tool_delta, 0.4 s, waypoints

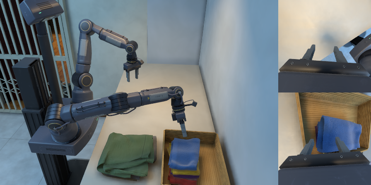R 232 845 964, 22 88 -42, -10 -41 -91, 70. L -55 742 1402, 0 100 0, -78 0 -63, 60. Base. Camera 973, -1 52 85, 100 1 0

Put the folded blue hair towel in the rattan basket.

R481497523489500497500 L500500500 B500500500
